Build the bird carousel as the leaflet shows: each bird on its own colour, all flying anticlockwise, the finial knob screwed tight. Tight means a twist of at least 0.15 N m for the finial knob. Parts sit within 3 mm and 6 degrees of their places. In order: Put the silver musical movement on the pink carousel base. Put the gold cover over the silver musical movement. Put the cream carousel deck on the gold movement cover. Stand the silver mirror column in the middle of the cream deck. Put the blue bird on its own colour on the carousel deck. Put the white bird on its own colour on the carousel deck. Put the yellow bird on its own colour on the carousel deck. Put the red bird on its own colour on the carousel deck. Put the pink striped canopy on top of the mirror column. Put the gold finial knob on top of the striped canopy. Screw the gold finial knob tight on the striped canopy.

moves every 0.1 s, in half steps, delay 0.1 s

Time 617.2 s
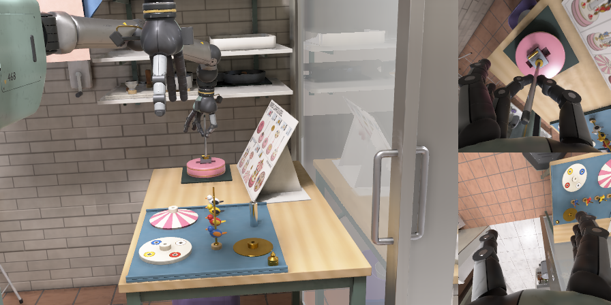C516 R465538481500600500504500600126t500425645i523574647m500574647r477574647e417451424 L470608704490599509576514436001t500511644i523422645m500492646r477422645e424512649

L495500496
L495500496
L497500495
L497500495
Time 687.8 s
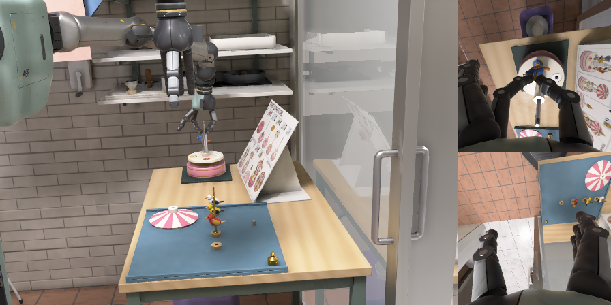C516 R469538500500600500499500600126t500425645i523574647m500574647r477574647e424451440 L468607715490599509598511486001t500511645i523410638m500491646r477410638e420511664

L498502497
hold
L495502496500502500500
L497504495500504500500
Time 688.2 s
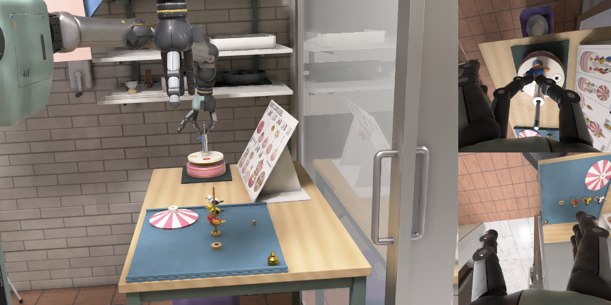C516 R469538500500600500499500600126t500425645i523574647m500574647r477574647e424451440 L469608715490599509598511486001t500511645i523410638m500491646r477410638e420511664

L498506497500506500500
L499506496502506499500
L499504496502506499500
L498502497
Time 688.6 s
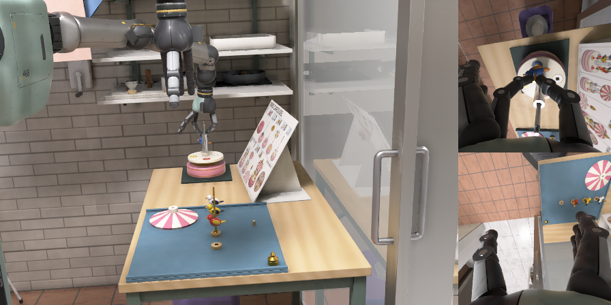C516 R469538500500600500499500600126t500425645i523574647m500574647r477574647e424451440 L469610715491599509598511481001t500511645i523410638m500491646r477410638e420512664

hold
L497498495
hold
hold
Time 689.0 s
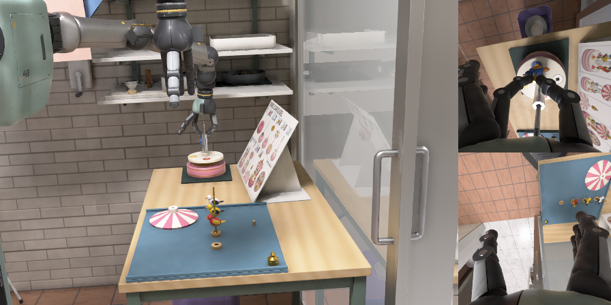C516 R469538500500600500499500600126t500425645i523574647m500574647r477574647e424451440 L469611715491599509597511480001t500511645i523410638m500491646r477410638e420512664

L496496498497500499500m500504499r500499500
Lt500499500m500502500
L498498497500500500500t500501500m500500499r500501500
L497498495503500501500m500500499r500501500
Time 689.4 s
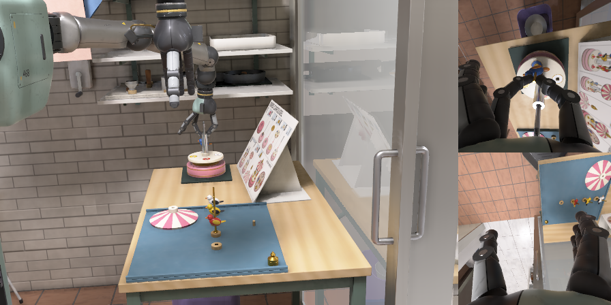C516 R469538500500600500499500600126t500425645i523574647m500574647r477574647e424451440 L469611715491599508597510480002t500511645i523410638m500491647r477409638e421513663

Lt500501500m500499500
Lt500501500m500499500
Lt500503500m500497500
Lt500506500i500497498m500494500r500497498
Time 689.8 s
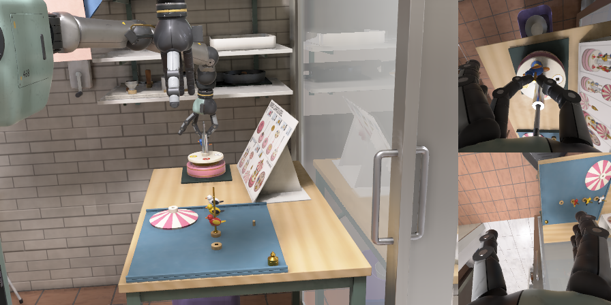C516 R469538500500600500499500600126t500425645i523574647m500574647r477574647e424451440 L469611714491599509597511480005t500512645i523410638m500490647r477410638e421512664

Lt500507500i500493495m500492500r500493496
L496488498t500502500i500491494m500498500r500490494
L496474498t500503500i500492494m500497500r500492494
L497452499t500504500i500494495m500497500r500495496
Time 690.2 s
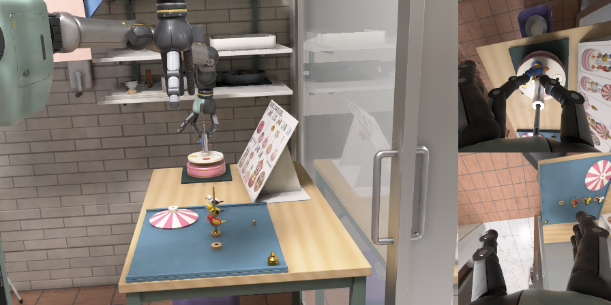C516 R469538500500600500499500600126t500425645i523574647m500574647r477574647e424451440 L469610715491599509597511480016t500518645i523402633m500484647r477402633e420511664

L496432501r500497497
L497426495500498500500
L498434482500496500500t500501500r500499499
L501450458498492501500r500499499
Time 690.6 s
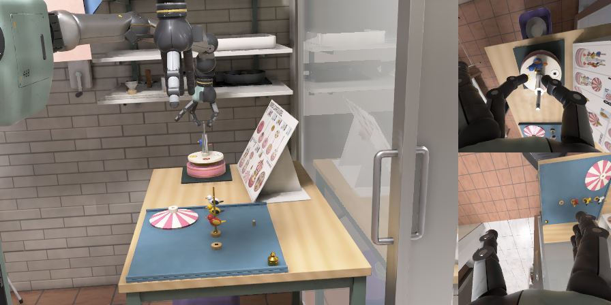C516 R469538500500600500499500600126t500425645i523574647m500574647r477574647e424451440 L470596715491599509598511481022t500521645i523398630m500481647r477398630e417503666

L501468431498484501500
L503486406498478501500
L505504387497476499500
L507516379497474499500e497500502
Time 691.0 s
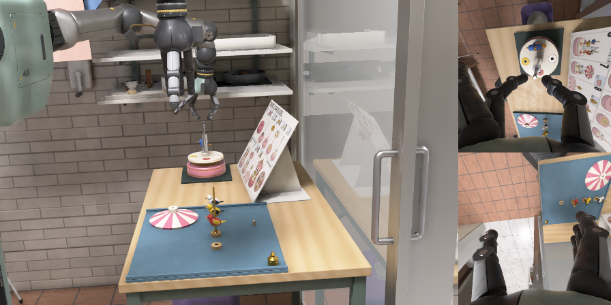C516 R469538500500600500499500600126t500425645i523574647m500574647r477574647e424451440 L471591699490599507599511494023t500521645i523398629m500481647r477398629e411500670

L506522375497474502500e508494494
L506526375496474501500e517496489
L506528375496472501500
L507526376496472501500
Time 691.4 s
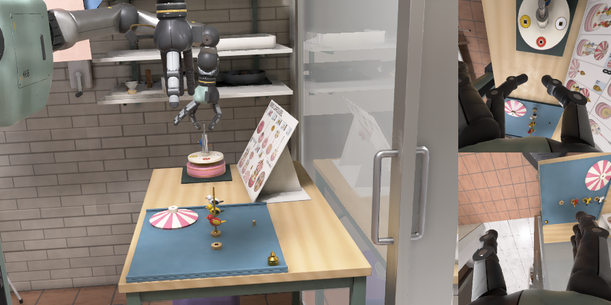C516 R469538500500600500499500600126t500425645i523574647m500574647r477574647e423451440 L472596672488599504598511513023t500521645i523398629m500481647r477398629e412499669

L509528378497474499500
L507528376497474499500
L506528377497474499500
L506528377496474498500
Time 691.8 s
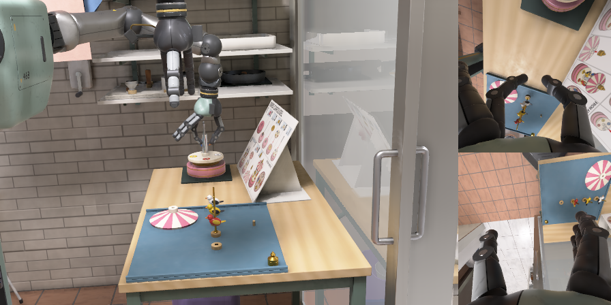C516 R469538500500600500499500600126t500425645i523574647m500574647r477574647e423451440 L474603645488599500594511533023t500521645i523398629m500481647r477398629e419503665

L507528376496474498500e545516467
L507528379496474498500
L507532379497474499500
L505536387497474499500
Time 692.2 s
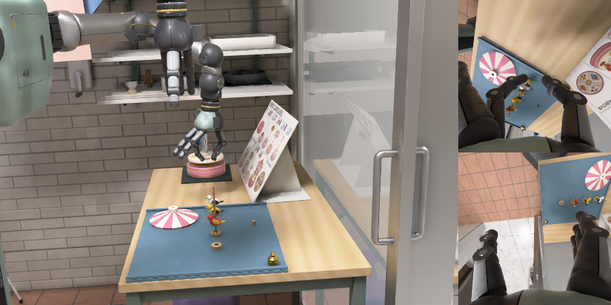C516 R469538500500600500499500600126t500425645i523574647m500574647r477574647e424451440 L476610619489599496586512550023t500521645i523398629m500481647r477398629e429508657

L506534402496478498500
L502538426497484499500
L502538457499490498500
L499538481
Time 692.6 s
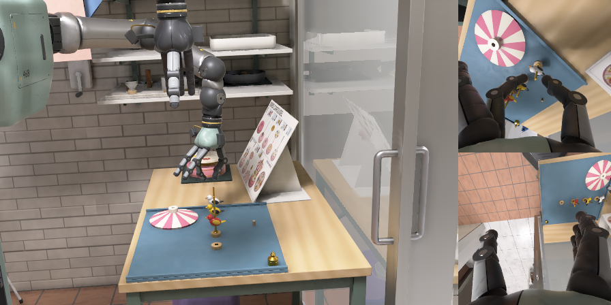C516 R469538499500600500499500600126t500425645i523574647m500574647r477574647e424451440 L477618600490599493577512562023t500521645i523398629m500481647r477398629e435514649

L498536494
L497528499e508510487
L497512499
hold
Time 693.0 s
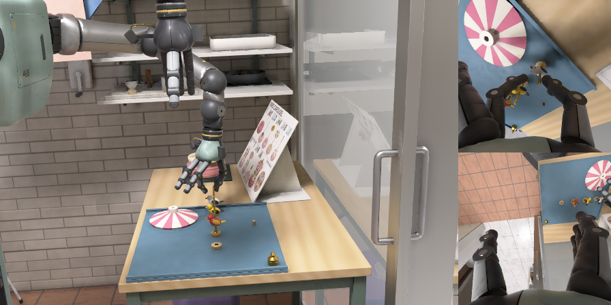C516 R469537500500600500499500600126t500425645i523574647m500574647r477574647e424450440 L477625598491599493577512563023t500521645i523398629m500481647r477398629e436516647

L497498499
hold
hold
hold
L501500502
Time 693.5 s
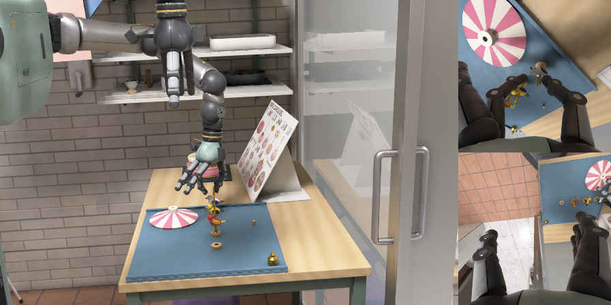C516 R469538499500600500499500600126t500425645i523574647m500574647r477574647e424450440 L477625598491599493577512563023t500521645i523398629m500481647r477398629e436517647

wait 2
L497498499
hold
Lt500498500m500501500
L504498499t500495500m500505500
L509498499500498500500t500495500
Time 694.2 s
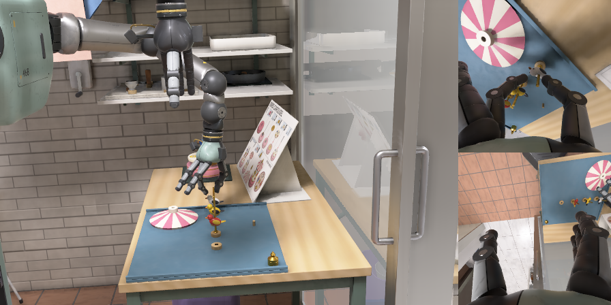C516 R469538499500600500499500600126t500425645i523574647m500574647r477574647e424450440 L478626599491599493577512563020t500520645i523398629m500482647r477398629e437517647

L508498497t500495500m500505500
L502498499t500495500m500505500
Lt500495500m500505500
Lt500495500m500505500
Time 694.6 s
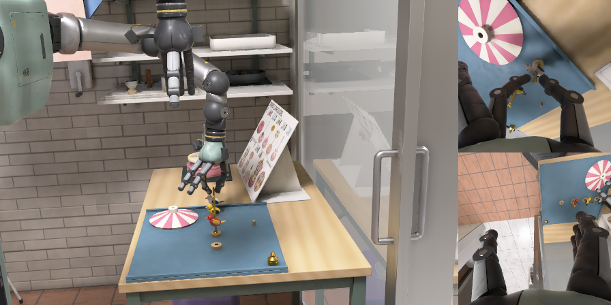C516 R469538499500600500499500600126t500425645i523574647m500574647r477574647e424450440 L479626598491599492576512563010t500515645i523398629m500487647r477398629e437517646

Lt500495500m500505500
Lt500495500m500505500
Lt500499499m500502499
Lt500496498i500502502m500507497r500502502
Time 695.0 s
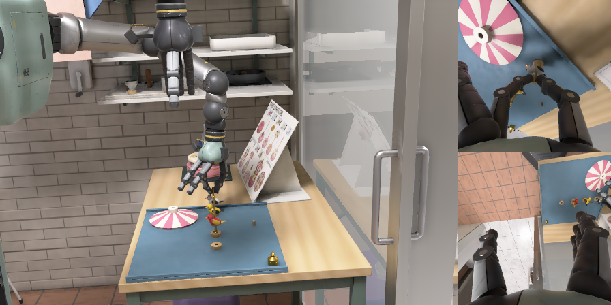C516 R469538499500600500499500600126t500425645i523574647m500574647r477574647e424450440 L479625599491599492576512563002t500511646i523398629m500491648r477398629e437517646

Lt500493496i500505504m500512494r500505504
Lt500493497i500506505m500511495r500506505
Lt500493497i500506505m500511495r500506505
Li500506505r500506505
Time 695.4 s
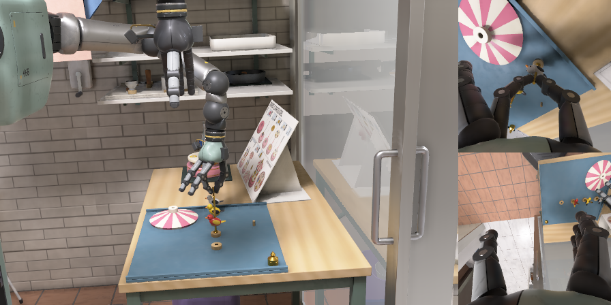C516 R469538499500600500499500600126t500425645i523574647m500574647r477574647e424450440 L479625599491599492576512563001t500510645i523403634m500492646r477403634e437517646

Li500507505r500507505
L497496499i500507504r500507504
L497486499i500507504r500507504
L499476498i500507504r500507504
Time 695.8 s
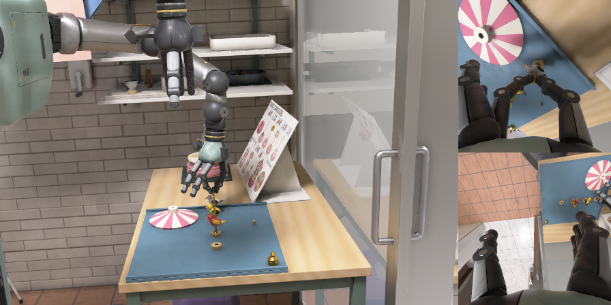C516 R469538499500600500499500600126t500425645i523574647m500574647r477574647e424450440 L479624599491599492576512563001t500510645i523412639m500492646r477411639e437516647

L498464501i500507504r500507504
L499456506500502500500i500507504r500507504
L497456521498510501500i500507503r500507503
L498458540498518501500
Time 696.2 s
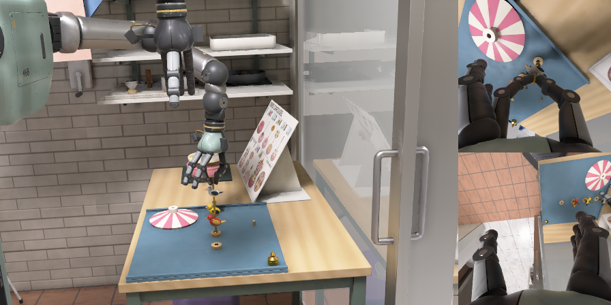C516 R469538499500600500499500600126t500425645i523574647m500574647r477574647e424450440 L479616601491599492578512561001t500510645i523420644m500492646r477419644e435512649

L497460567501528502500
L499462588501536502500
L502464605500544500500
L500466614500548500500
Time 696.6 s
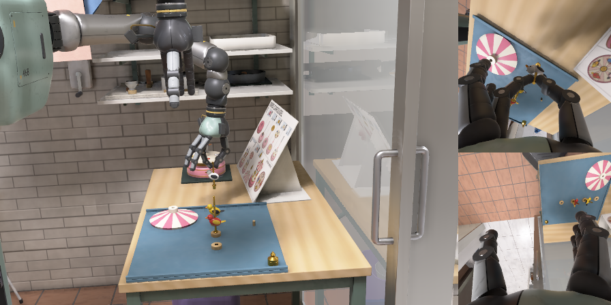C516 R469538499500600500499500600126t500425645i523574647m500574647r477574647e424450440 L480608619489599495591513538001t500510645i523423645m500492646r477422645e430506656

L500468616502550499500e476470521
L500468616502550499500e480470516
L501468615500548500500
L501470615500548500500
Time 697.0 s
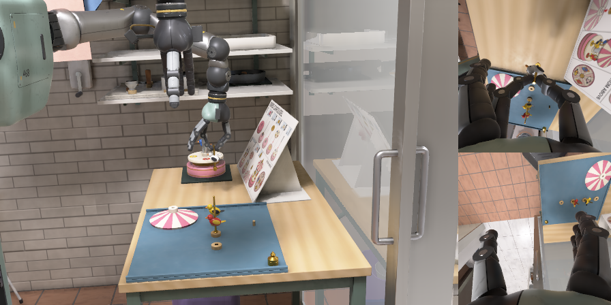C516 R469537500500600500499500600126t500425645i523574647m500574647r477574647e424450440 L481602645488599499599512503001t500510645i523423645m500492646r477422645e423500661

L500470616503550501500
L500470616503550501500
L500468614502550499500
L499468615502550499500
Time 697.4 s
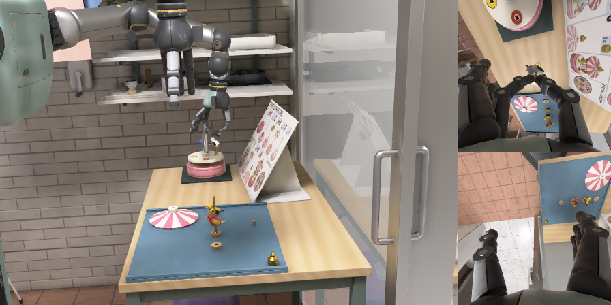C516 R469538500500600500499500600126t500425645i523574647m500574647r477574647e424450440 L481596671488599504593512466001t500510645i523423645m500492646r477422645e421497663

L500472614502550499500
L501478611503548501500
L501488597503542501500
L501500579502536499500
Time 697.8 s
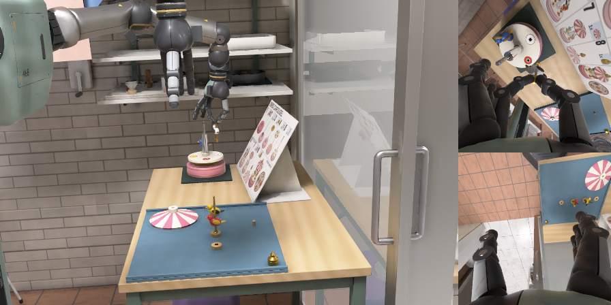C516 R469538500500600500499500600126t500425645i523574647m500574647r477574647e424450440 L482592695490599507576512436001t500510645i523423645m500492646r477422645e424497661

L500516556502526499500
L499526534502516499500
L497540514502508499500
L497548502
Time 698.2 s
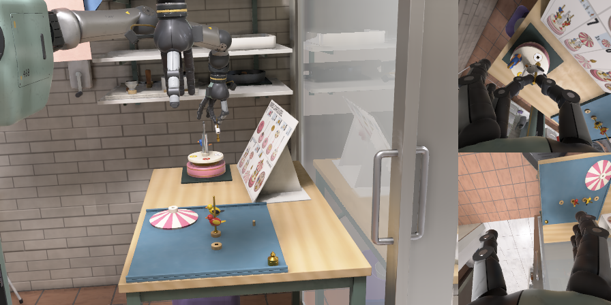C516 R469538500500600500499500600126t500425645i523574647m500574647r477574647e424450440 L483600705492599509567512426001t500510645i523423645m500492646r477422645e428504657

L496544498
L496530498
L496514498
Le508520490
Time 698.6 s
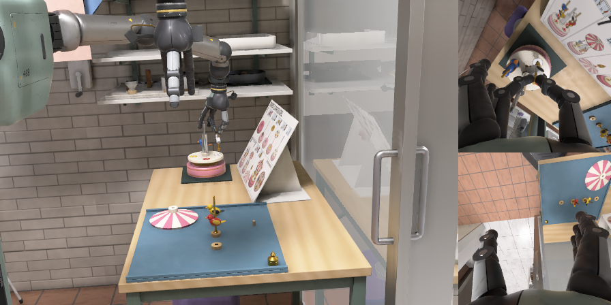C516 R469538500500600500499500600126t500425645i523574647m500574647r477574647e424450440 L483606705492599509567512426001t500510645i523423645m500492646r477422645e429509656

hold
hold
hold
L494498495500504500500
L493500493500506500500
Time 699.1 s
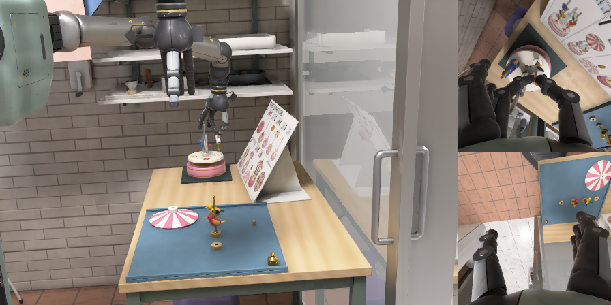C516 R469538500500600500499500600126t500425645i523574647m500574647r477574647e424450440 L483606705492599509567512426001t500510645i523423645m500492646r477422645e429510656

L490502492500506500500
L489502495500506500500
L492502496
L495502496
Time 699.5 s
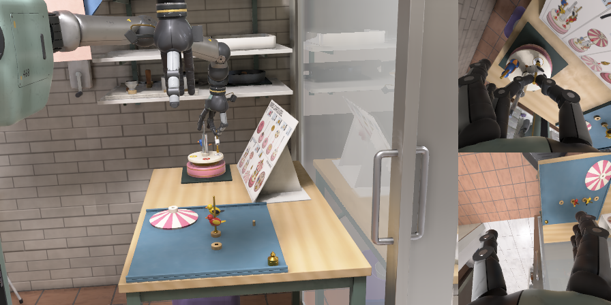C516 R469538500500600500499500600126t500425645i523574647m500574647r477574647e424450440 L481607704492599509563512423001t500510645i523423645m500492646r477422645e427509658

L495504496
L497504495
L497502495
L496502498
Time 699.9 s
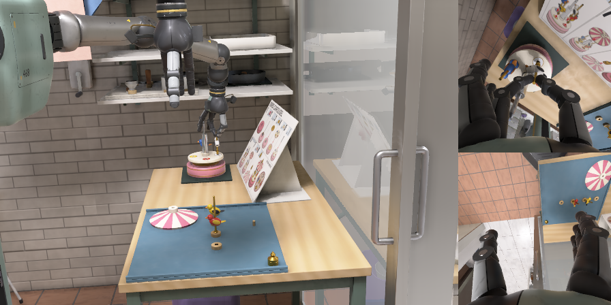C516 R469538500500600500499500600126t500425645i523574647m500574647r477574647e424451440 L481608704492599509563512423001t500510645i523423645m500492646r477422645e428510658

L496502498
L495504496
L497506495
L496506498
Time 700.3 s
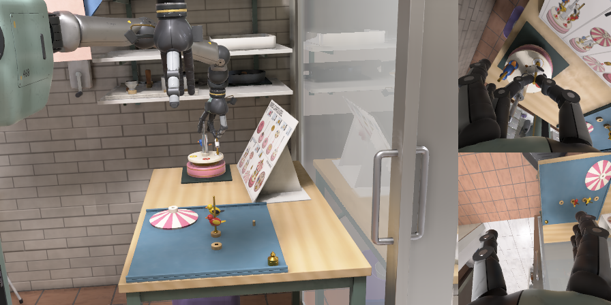C516 R469538500500600500499500600126t500425645i523574647m500574647r477574647e424451440 L481610704492599509563512423001t500510645i523423645m500492646r477422645e428511657

L496504498
hold
L497498495
hold
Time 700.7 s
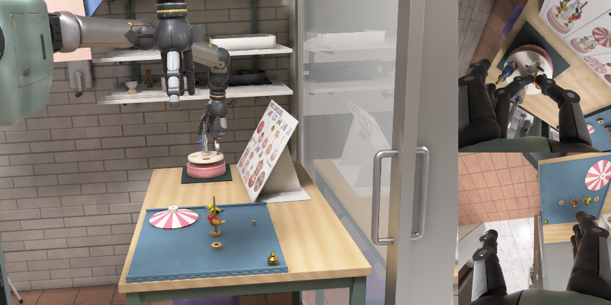C516 R469538500500600500499500600126t500425645i523574647m500574647r477574647e424451440 L481611704492599509563512423001t500510645i523423645m500492646r477422645e428512657

hold
hold
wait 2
L494496495
hold
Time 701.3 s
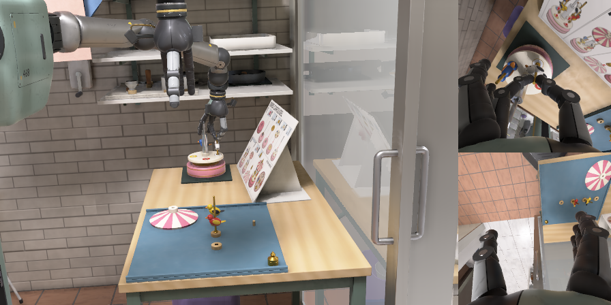C516 R469538500500600500499500600126t500425645i523574647m500574647r477574647e424451440 L481611704492599509563512423001t500510645i523423645m500492646r477422645e428512657

hold
hold
Lt500496499m500506498
L497498495498500501500t500499500m500501500
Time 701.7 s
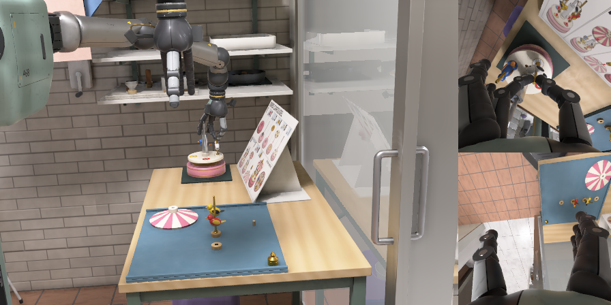C516 R469538500500600500499500600126t500425645i523574647m500574647r477574647e424451440 L481611704492599509563512423001t500511645i523423645m500492647r477422645e428512658

Lt500501500m500499500
L497496495502500499500
Lt500501499m500499499
Lt500501500
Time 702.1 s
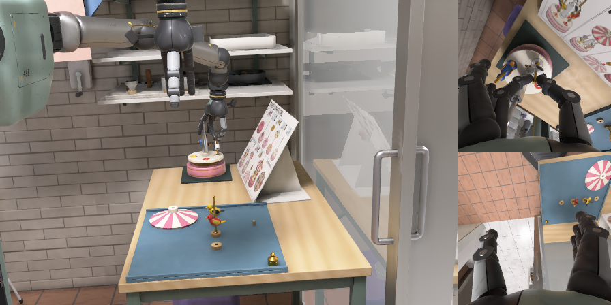C516 R469538500500600500499500600126t500425645i523574647m500574647r477574647e424451440 L481611704492599509563512423004t500512645i523423645m500490647r477422645e428511658

Lt500505500i500497499m500495500r500497499
Lt500508500i500486493m500492500r500488494
Li500483491r500482490
L496488498t500502500i500484490m500499500r500484490
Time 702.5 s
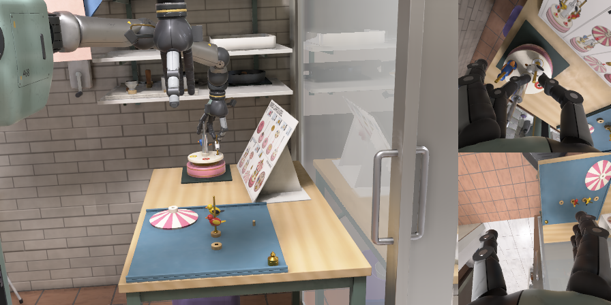C516 R469538500500600500499500600126t500425645i523574647m500574647r477574647e424450440 L481611704492599509563512423016t500518645i523411640m500484646r477412640e428511658

L497472499t500503500i500488491m500498500r500487491
L497452499i500492493m500497500r500492493
L499432498t500503500i500494495m500497500r500494495
L500426493
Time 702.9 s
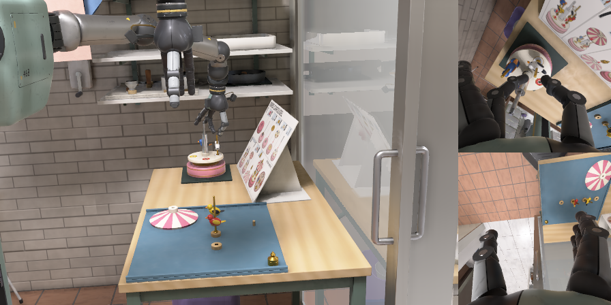C516 R469538500500600500499500600126t500425645i523574647m500574647r477574647e424450440 L482602704493599509563512423021t500520645i523399631m500481646r477399631e426506659

L499434481500496500500
L497452461500492500500
L496466435500486500500
L497482410498482501500
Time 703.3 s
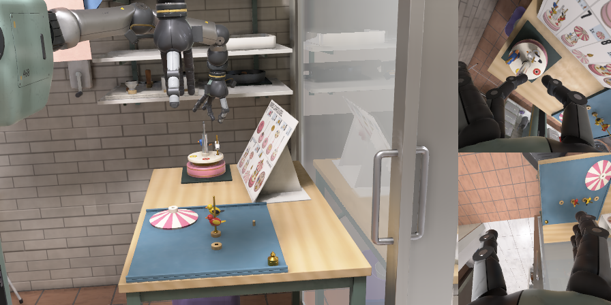C516 R469538500500600500499500600126t500425645i523574647m500574647r477574647e424451440 L482591696492599509568512427023t500521645i523397629m500481647r477397629e422498663

L496498391498478501500
L496512381500474500500
L499518377500474500500
L497522379498476501500e515506490
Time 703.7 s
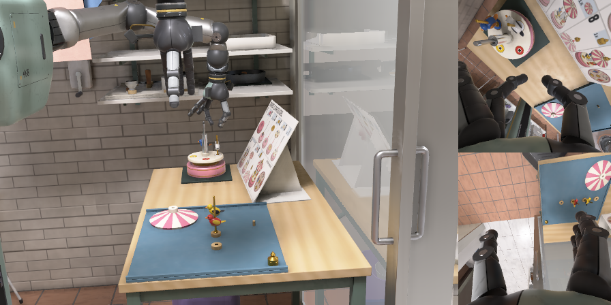C516 R469538500500600500499500600126t500425645i523574647m500574647r477574647e424451440 L482593672491599508579512441023t500521645i523398629m500481647r477397629e419497665

L496526377498476501500e524502481
L495526380500474500500
L495524380500474500500
L496522381497474499500e540504466
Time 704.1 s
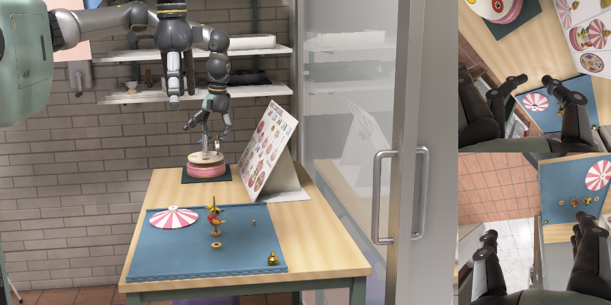C516 R469538500500600500499500600126t500425645i523574647m500574647r477574647e424451440 L481599646489599506589512456023t500521645i523398629m500481647r477397629e424499661

L495524380497476499500e542502462
L495524380500476500500e544508458
L495526380500474500500e544518455
L496524381499474498500
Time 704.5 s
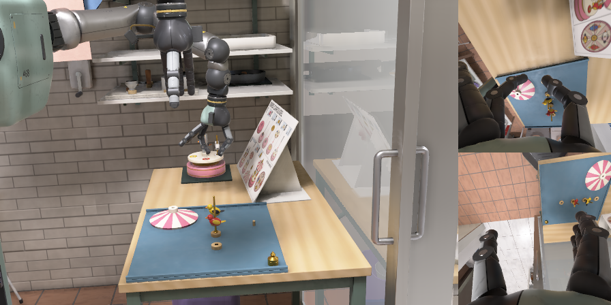C516 R469538500500600500499500600126t500425645i523574647m500574647r477574647e424451440 L481605620488599504596512474023t500521645i523398629m500481647r477397629e433500652

L495524380497476499500
L495526382498476501500
L496530384500476500500
L497534396500478500500
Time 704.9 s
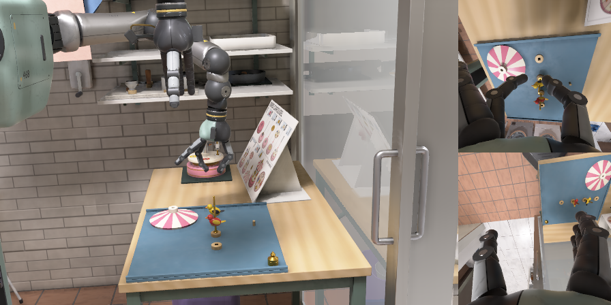C516 R469538500500600500499500600126t500425645i523574647m500574647r477574647e424451440 L480611594488599501599512492023t500521645i523398629m500481647r477397629e442507640

L497536410500480500500
L496536435499486498500
L497536463499492498500
L498536487e509518477
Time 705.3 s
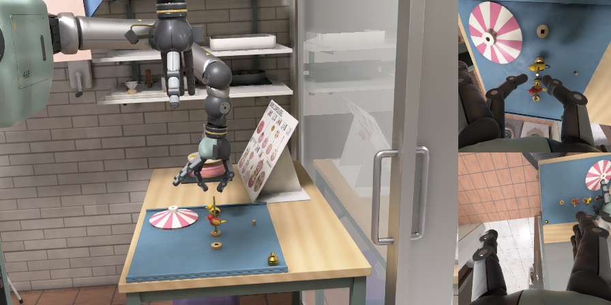C516 R469538499500600500499500600126t500425645i523574647m500574647r477574647e424451440 L479619579488599500599512503023t500521645i523398629m500481647r477397629e447514630

L499536498
L498526501
hold
L498500501
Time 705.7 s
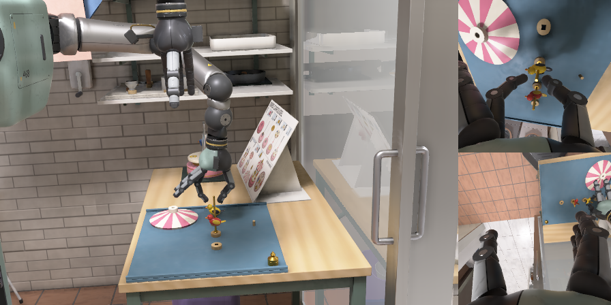C516 R469538499500600500499500600126t500425645i523574647m500574647r477574647e424451440 L479625579488599500599512503023t500521645i523398629m500481647r477397629e447516628

hold
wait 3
L499498503
hold
hold
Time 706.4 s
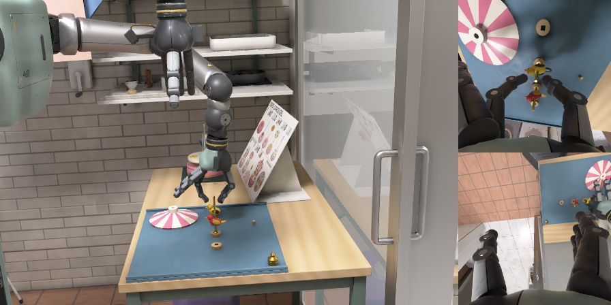C516 R469538499500600500499500600126t500425645i523574647m500574647r477574647e424451440 L480625579488599500599512503023t500521645i523398629m500481647r477397629e447516629

hold
L499500503t500497500m500503500
L501500504t500495500m500505500
hold
Lt500495500m500505500
Lt500495500m500505500
